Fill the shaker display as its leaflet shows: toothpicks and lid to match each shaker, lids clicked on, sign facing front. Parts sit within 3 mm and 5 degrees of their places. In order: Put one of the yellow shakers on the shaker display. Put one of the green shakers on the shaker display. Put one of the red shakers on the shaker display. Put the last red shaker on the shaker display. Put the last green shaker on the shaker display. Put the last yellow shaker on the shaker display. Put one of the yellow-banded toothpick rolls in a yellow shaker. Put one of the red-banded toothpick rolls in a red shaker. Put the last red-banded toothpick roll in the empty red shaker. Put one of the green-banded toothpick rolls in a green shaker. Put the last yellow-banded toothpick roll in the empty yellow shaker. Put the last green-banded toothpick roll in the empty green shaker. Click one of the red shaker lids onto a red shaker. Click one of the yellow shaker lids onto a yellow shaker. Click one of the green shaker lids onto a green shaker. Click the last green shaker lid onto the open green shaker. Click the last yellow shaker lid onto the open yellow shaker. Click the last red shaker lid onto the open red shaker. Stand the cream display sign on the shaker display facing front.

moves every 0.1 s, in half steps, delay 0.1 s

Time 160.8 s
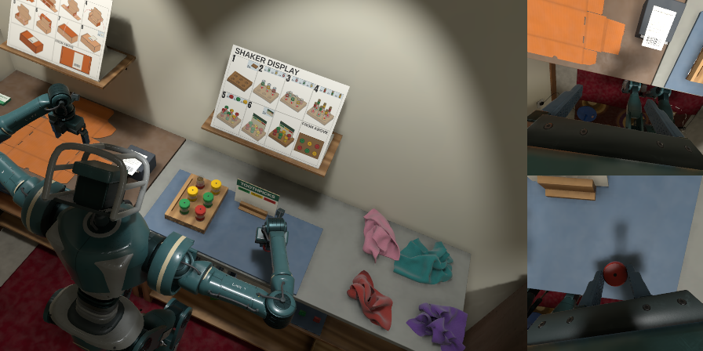C551 R547871471502597526600500492041e548808382 L368822531500600499592500460110e308799499

R432458569e515462584
R433464572e512456591
R431468573e505462596
R429476574
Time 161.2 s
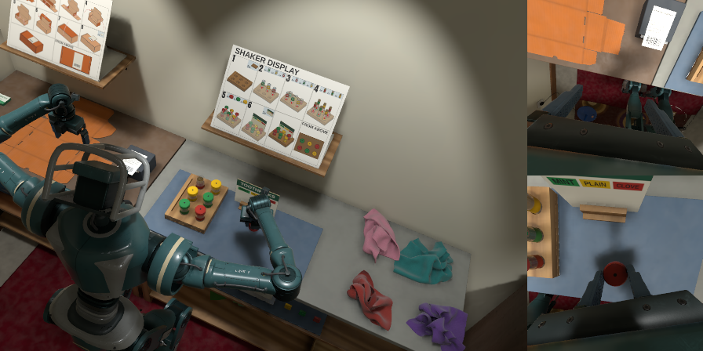C551 R533862486502597526600500492041e552801400 L368822531499600499592500460110e308799499

R427482575
R428490578
R426496577
R427502575e467478602
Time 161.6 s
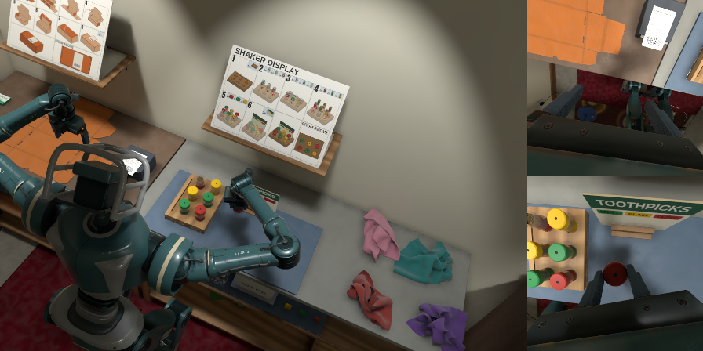C551 R519858500502597526600500492041e551795422 L368822531499600499592500460110e308799499

R427508575500500500500
R429510576
R429512576
R429512576
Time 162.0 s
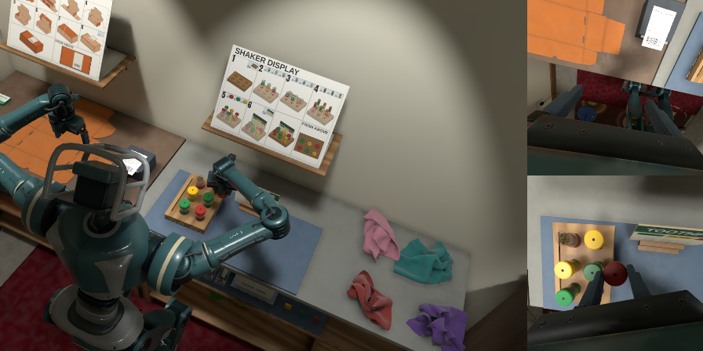C551 R501860519502597525600500492041e542792444 L368822531499600499592500460110e308799499

R429514574
R436514567
R447514557
R462514541
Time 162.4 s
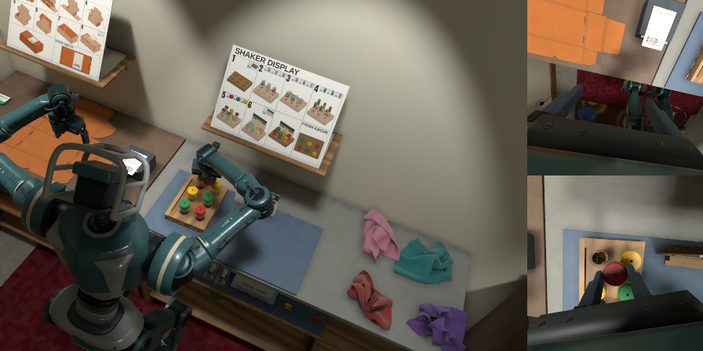C551 R486863534502597525600500492041e530794462 L368822531499600499592500460110e308799499

R477514525
R491508511
R498502503
hold
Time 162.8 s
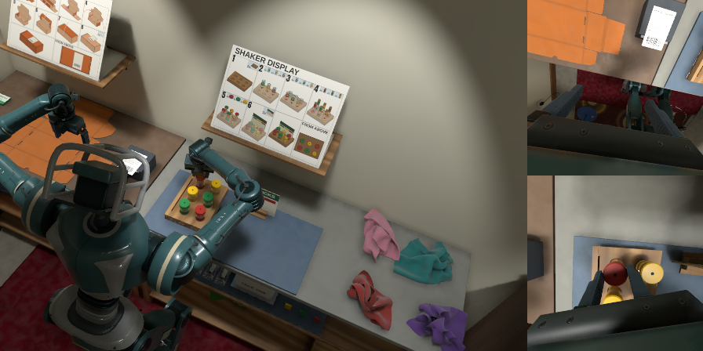C551 R480865541502597526600500492041e524796468 L368822531500600499592500460110e308799499

hold
R500506500
R499512502
R499516502
R500516500
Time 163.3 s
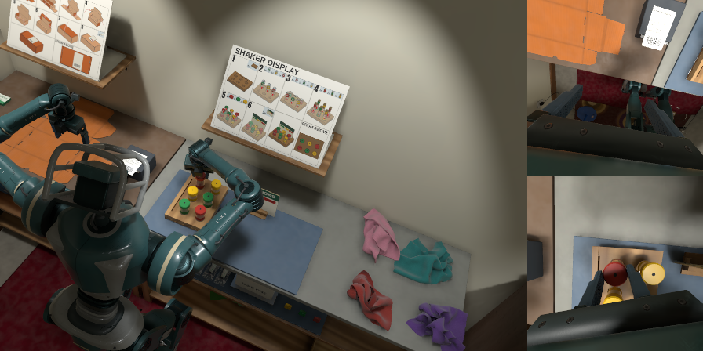C551 R480866541502597526600500492041e524797468 L368822531500600499592500460110e308799499

R501518498
R500518500
R500516500
R500514500
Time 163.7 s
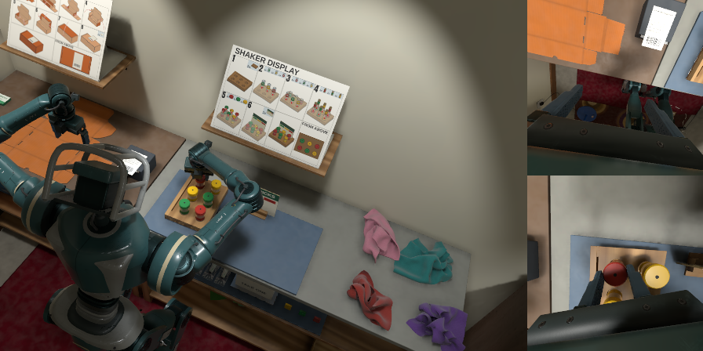C551 R480870541502597526600500492041e524799468 L368822531500600499592500460110e308799499

R500516500e498502503
R501514498e499502502
R501502498e501498498
R501490498e498490499
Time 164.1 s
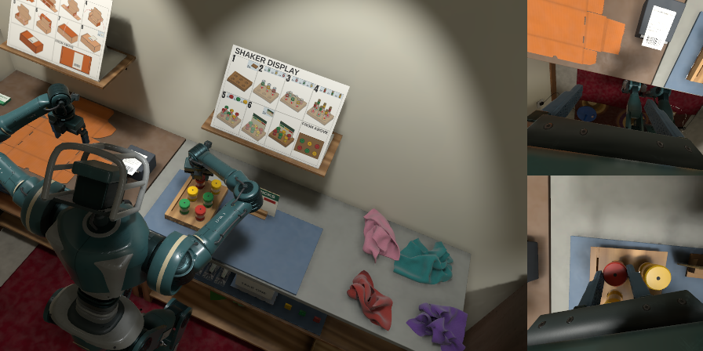C551 R480870541502596527600500492041e524798468 L368821530500600499592500460110e308799499

R500488500e498488499
Re501498498
hold
hold
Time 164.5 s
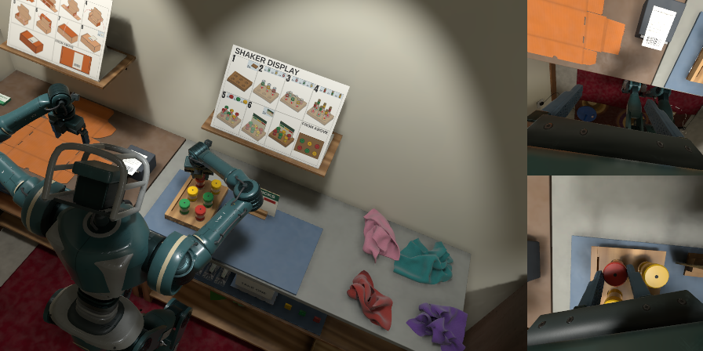C551 R480869541502597526600500492041e523797468 L368821531500600499592500460110e308799499

hold
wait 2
R502502501
R502506501
R500510500500500500515
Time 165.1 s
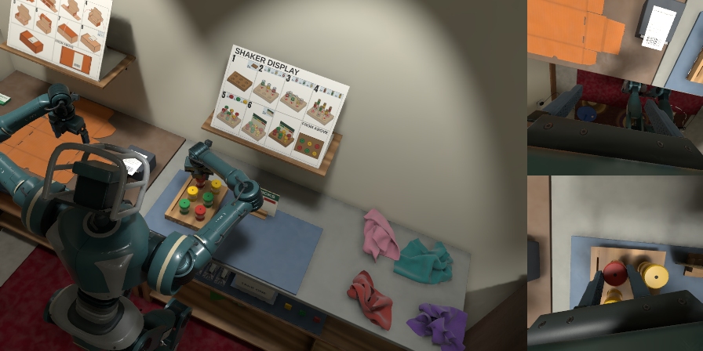C551 R480869541502597526600500492041e524797468 L368822531500600499592500460110e308799499

R500508500500500500511
hold
hold
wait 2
R500488500501504498500
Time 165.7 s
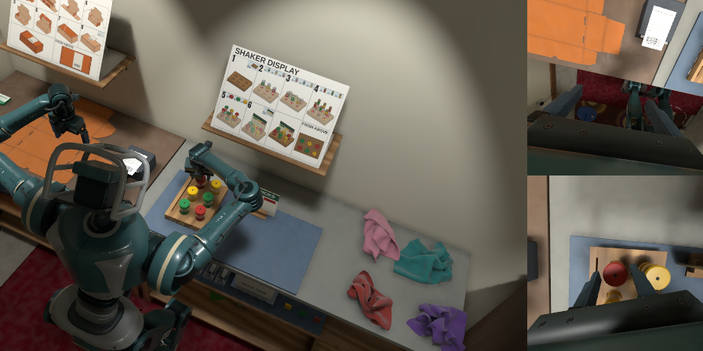C551 R480871541502597526600500492052e524798468 L368822531500600499592500460110e308799499

R501478498503508500500
R506478499507516501500
R511486499508524499500
R514490496512528497500
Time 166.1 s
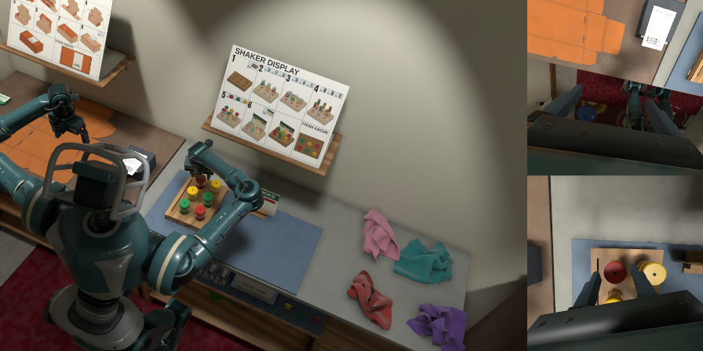C551 R481867541504596528599500486052e524796468 L368822531500600499592500460110e308799499

R517490495514532496500
R518492497514534496500
R518492497512534494500
R519492495512534494500
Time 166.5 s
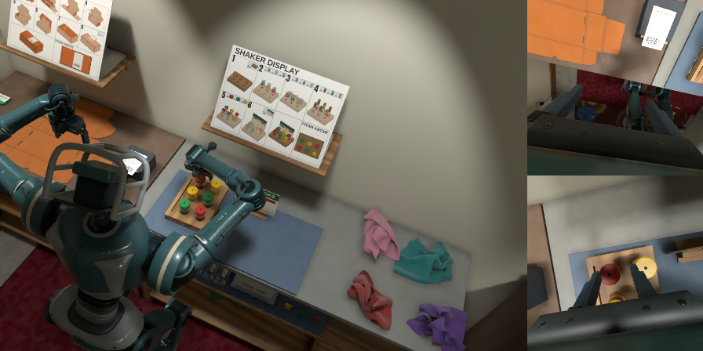C551 R484865540513593535593500464052e525793466 L368822531500600499592500460110e308799499

R519492495513534493470
R519494495512534492500e487486507
R518494497510534490500e481484511
R518492497510534490500
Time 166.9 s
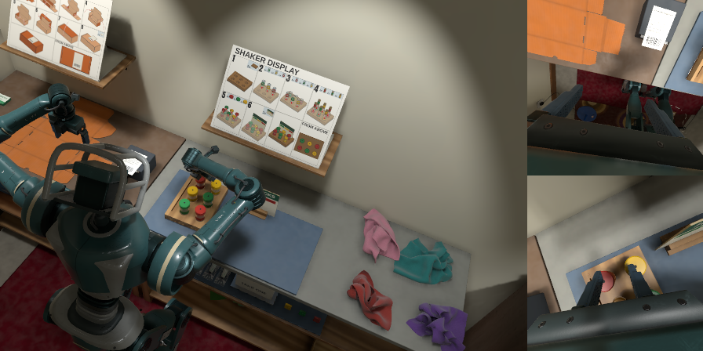C551 R489863539528588538581500441041e524791467 L368822531500600499592500460110e308799499

R521494493510534490500
R519494495509534489500
R519494495507534488500
R519494495507534488500
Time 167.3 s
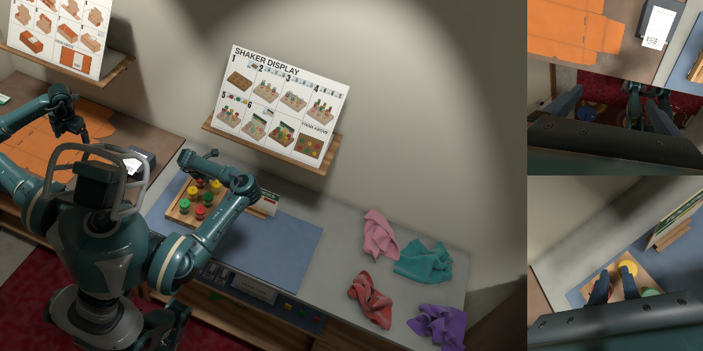C551 R493862538543583536564500423022e520790469 L368822531500600499592500460110e308799499

R519496495507534488500
R519496495507534488500
R519496495506534487500
R519494495503534487500
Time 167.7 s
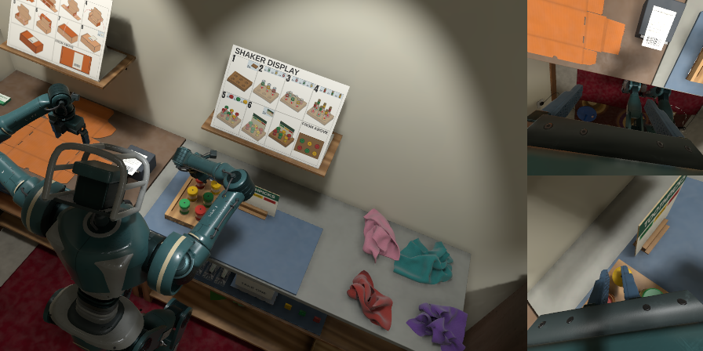C551 R497861537559576527542500409022e515790473 L368822531500600499592500460110e308799499

R519494495503534487500
R519494495504534485500
R519496495504534485500
R519496495501534486500
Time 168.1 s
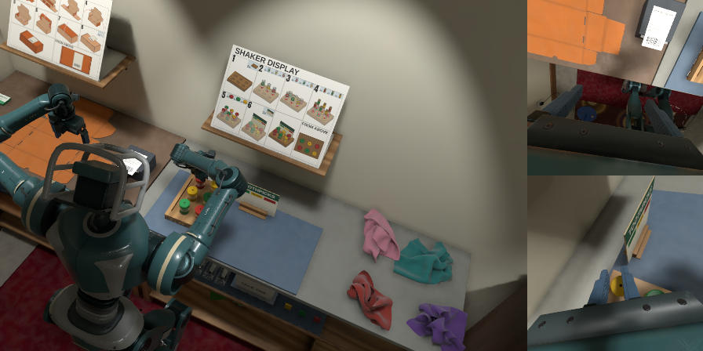C551 R501860536571569513518500402022e509792477 L368822531500600499592500460110e308799499

R519496495498534486500
R519496495498534486500
R519496495498534486500
R521496496498534486500
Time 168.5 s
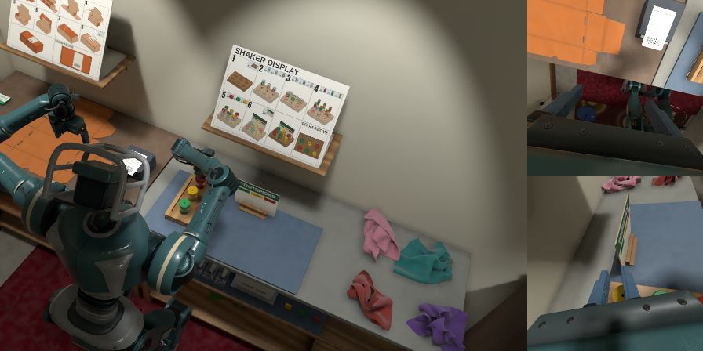C551 R505859535579561493492499400022e502797480 L368822531500600499592500460110e308799499

R518498497497532488500
R515498497497526488500
R514498496497522490500
R512500494498516493500
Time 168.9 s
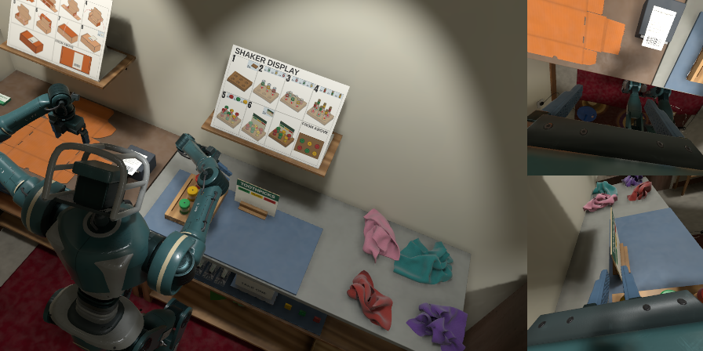C551 R509858534580553473469500405022e494803483 L368822531500600499592500460110e308799499

R511502496498510496500
R507502498
R503500500
hold
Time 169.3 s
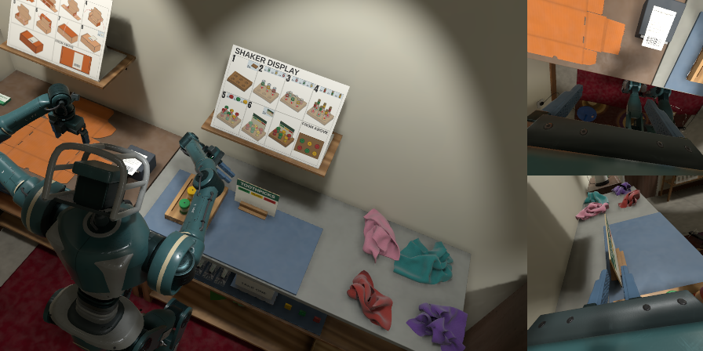C551 R511858533580550466461500408022e491807484 L368822531500600499592500460110e308799499

hold
R514508496
R526516490501500498500
R539524483
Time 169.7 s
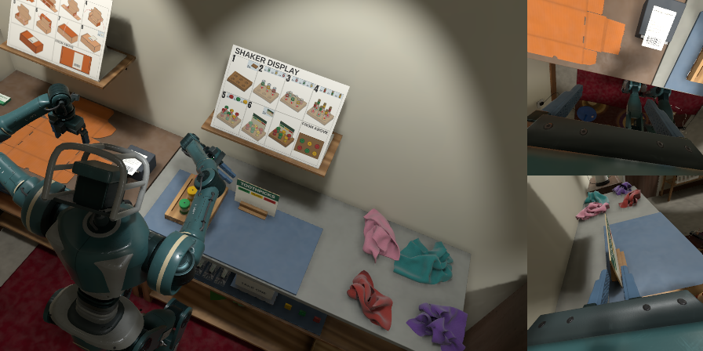C551 R513859532580550466461500408022e492806484 L368822531500600499592500460110e308799499

R545528479
R536522483
R520512491
R508504496
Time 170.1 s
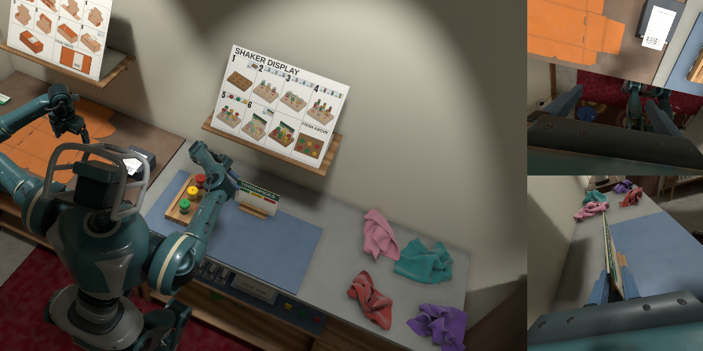C551 R521864529580550466461501408022e500807482 L368822531500600499592500460110e308799499

hold
hold
R500500500500498500478
hold
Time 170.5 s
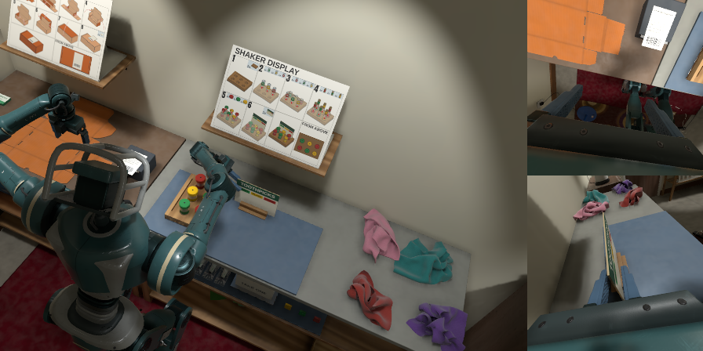C551 R522864529580550466461500408021e501807482 L368822531500600499592500460110e308799499

R500500500500500500500
hold
hold
hold
R500476500
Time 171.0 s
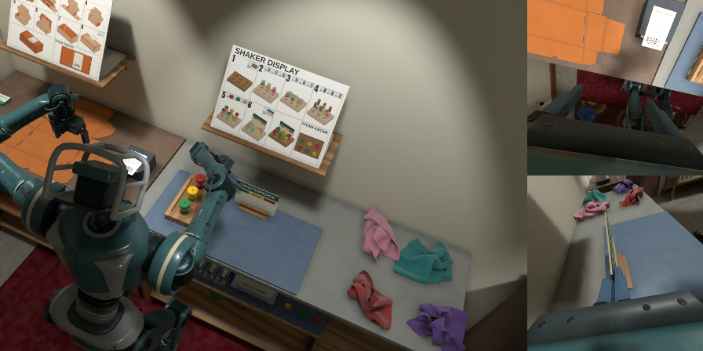C551 R522864529580550467462500408002e501807482 L368822531500600499592500460110e308799499

R497456500500498500500
R491452498500490500500
R481462492497478500500
R473464489497470500500
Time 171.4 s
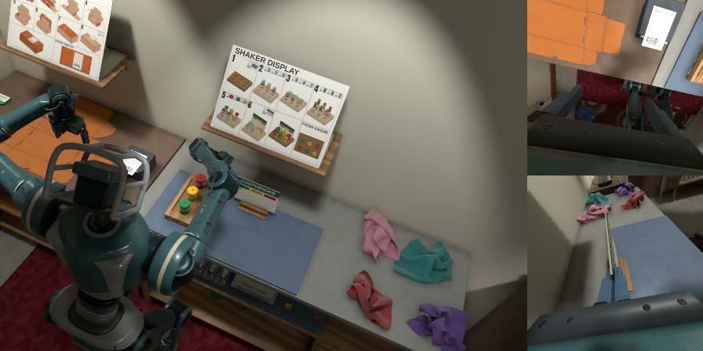C551 R521857529581550470465500406002e503801481 L368822531500600499592500460110e308799499

R467464487497466500500e519444482
R463462486496466499500e511444483
R462462487496464499500e504440482
R462462487497464500500e498436480
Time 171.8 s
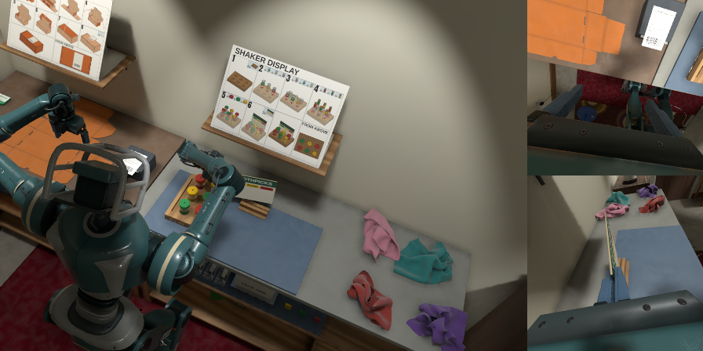C551 R514850526586549489489498401002e507790477 L368822531500600499592500460110e308799499

R461462484498464499500e497440478
R461464484497464498500
R463464486497464498500
R462464487497464498500
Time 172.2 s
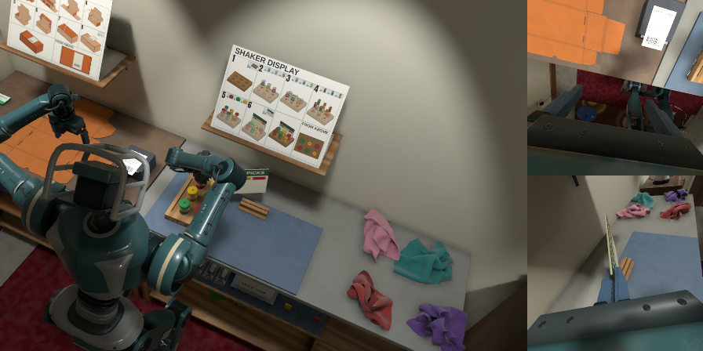C551 R506842523586549513517496401002e507777472 L368822531500600499592500460110e308799499

R460466486497464498500
R457468486498464499500
R454470487498464499500
R454474487497462498500
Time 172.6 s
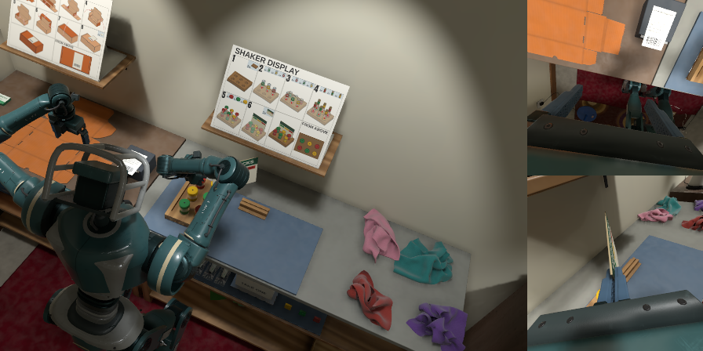C551 R497834520581548535543494410002e509769467 L368822531500600499592500460110e308799499

R453476488497462498500
R452478490498464499500
R450482489500464497500e495474483
R447488489498464496500
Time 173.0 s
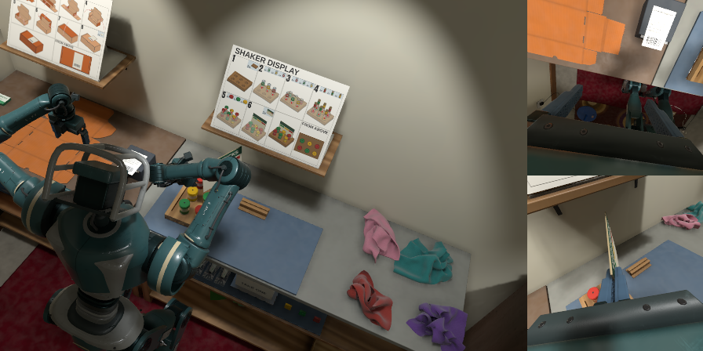C551 R487829517569548555566492425002e509764463 L368822531500600499592500460110e308799499

R446490490498464496500
R448496492498462499500
R447500493498464499500
R448504495500468497500
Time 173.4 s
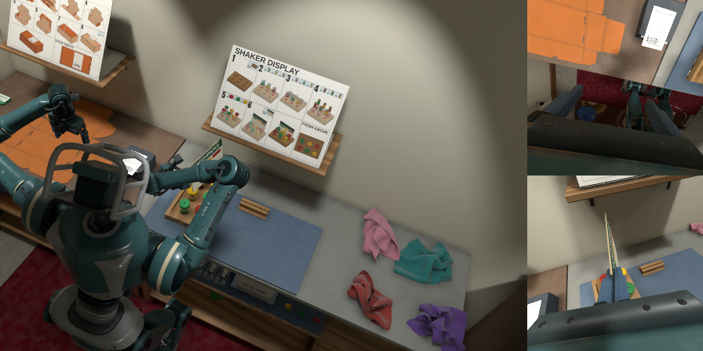C551 R475827515552547571584489446002e509760460 L368822531500600499592500460110e308799499

R448508495500472497500
R442522492500482500500e460504524
R435538492500494500500
R443556495
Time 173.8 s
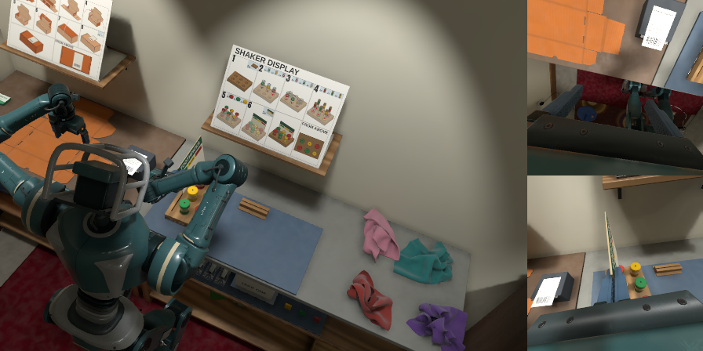C551 R463829513537547580592488464002e505760463 L368821530499600499592500460110e308799499

R460572496
R481580498
R494576501e465546534
R500560500e476538524
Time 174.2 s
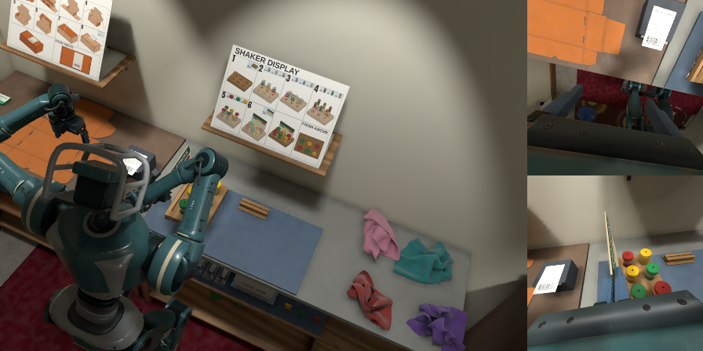C551 R454844512538547580592488464002e491769474 L368822531499600499592500460110e308799499

R501542498e495538519
R501522498e506526512
hold
hold
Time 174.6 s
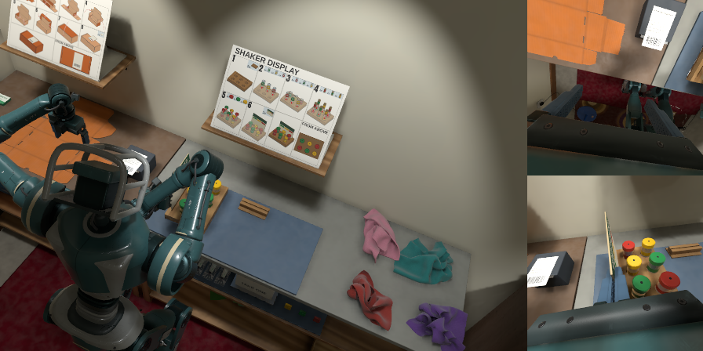C551 R454853512537547580592488464002e489777478 L368822531500600499592500460110e308799499

hold
R499510504
R499518507500498497500
R499518507
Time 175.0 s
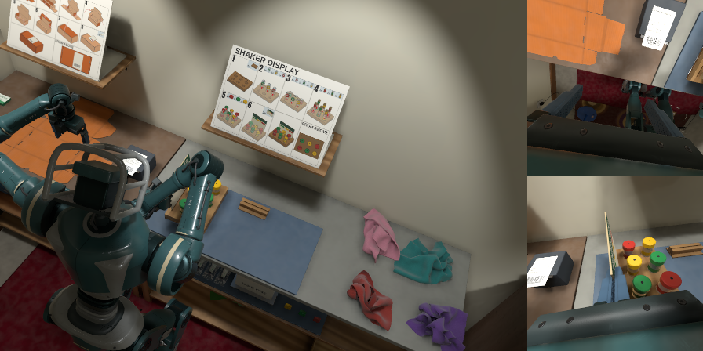C551 R454855513538547580592488464002e489778479 L368822531500600499592500460110e308799499

R500510503
R500506500
R498506499
R497504500
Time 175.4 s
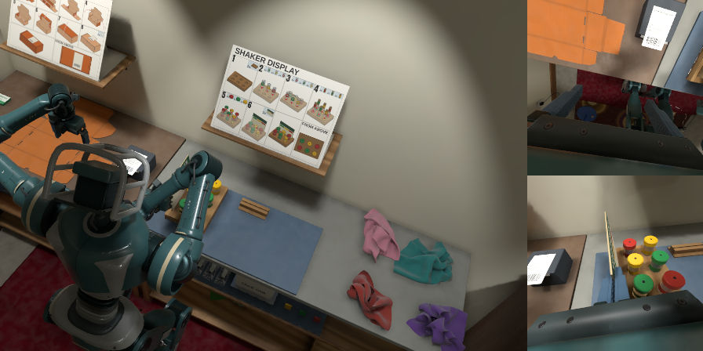C551 R454857513537546580593487465002e488779479 L368822531500600499592500460110e308799499

R496502502
R493504502
R496504502500500503500
R504502498504500508500
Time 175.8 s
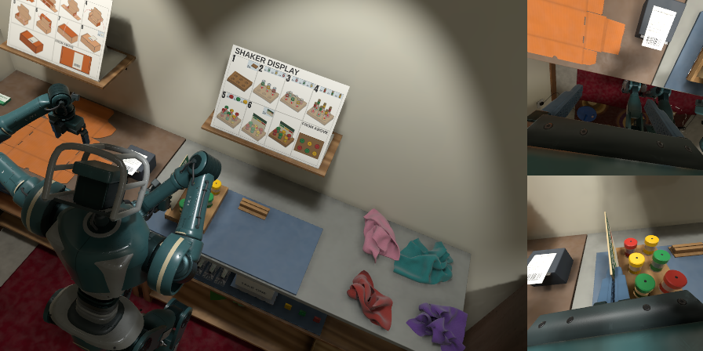C551 R453858514538547580593486465002e487780480 L368822531500600499592500460110e308799499

R512500494506500515500
R516500492506500515500
R515500494504500514500
R508500496504500508500
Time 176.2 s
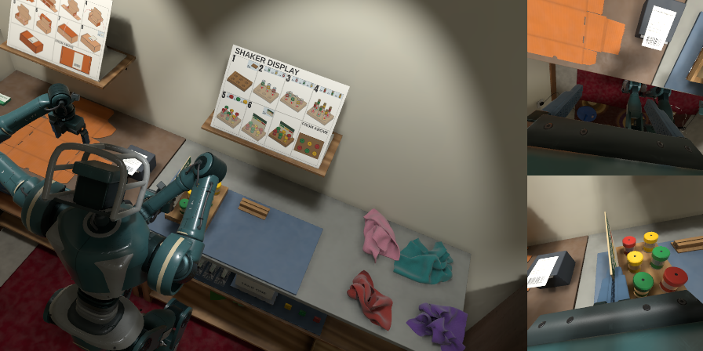C551 R456858513533547582593496464002e491780479 L368822531500600499592500460110e308799499

R504500498
hold
hold
R500502500
R500504497
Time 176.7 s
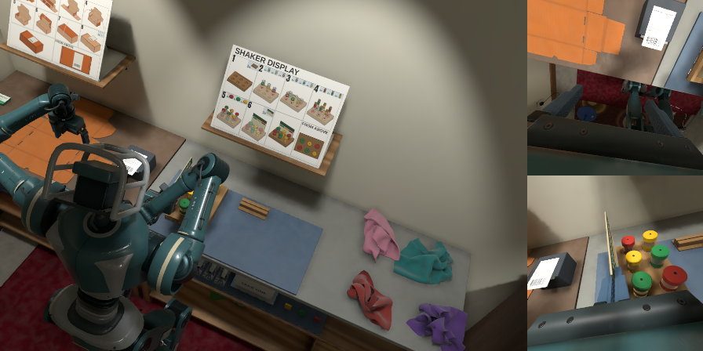C551 R457858512532547582593499464002e494781479 L368822531500600499592500460110e308799499

R500506497
R500508500
R500514503497500500500
R502518504496500502500
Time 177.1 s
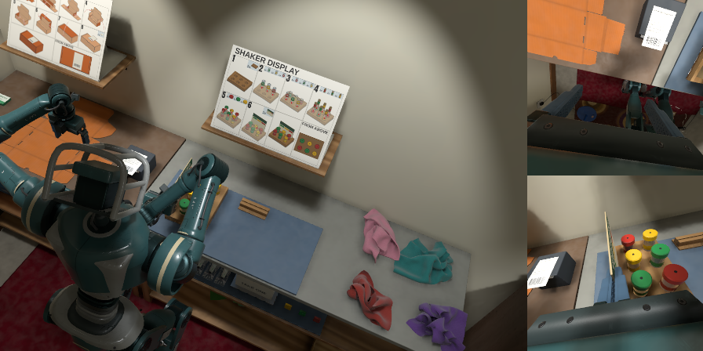C551 R457859512532547582593499464002e493782479 L368822531500600499592500460110e308799499

R502516504496500502500
R502510504496500502500
R500506503
hold
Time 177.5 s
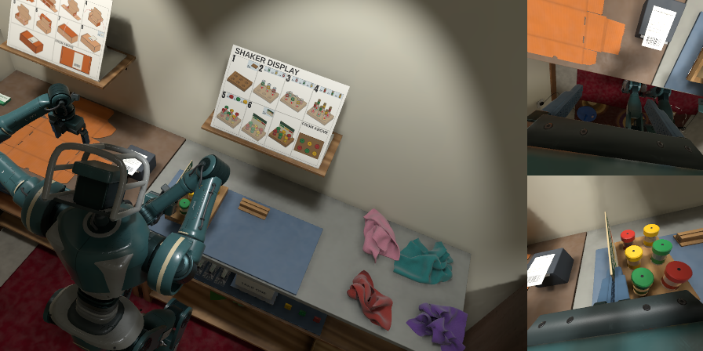C551 R457862513531550581593499464002e494783479 L368822531500600499592500460110e308799499

hold
R500502500e493494499
R501500498500500500514e496494499
R500500500500500500511
hold
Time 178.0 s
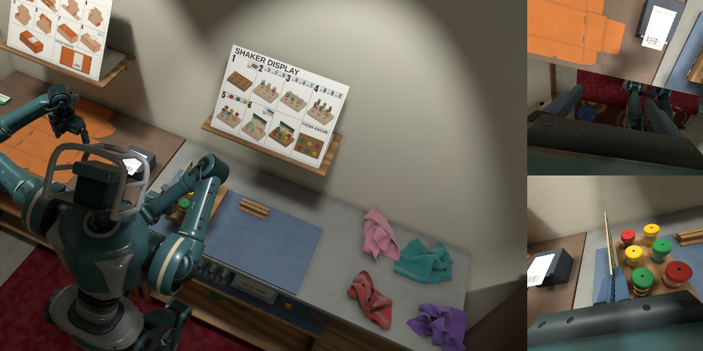C551 R457862513531550581593499464007e494782479 L368822531500600499592500460110e308799499

hold
R500498497
R498486493
R494472485
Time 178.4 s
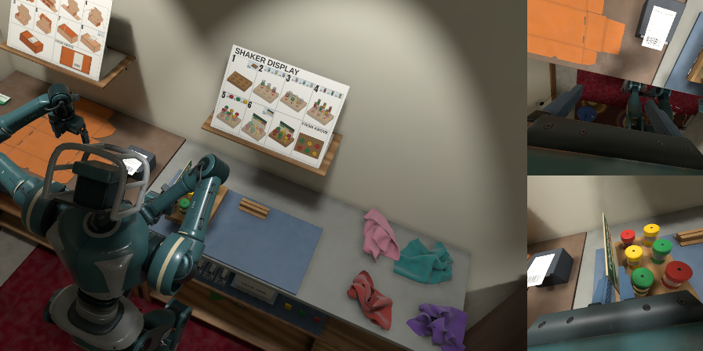C551 R457862513531550581593499464013e494783479 L368822531500600499592500460110e308799499

R492458478
R492444475500500500537
R494428482e511450473
R496422492e517442465
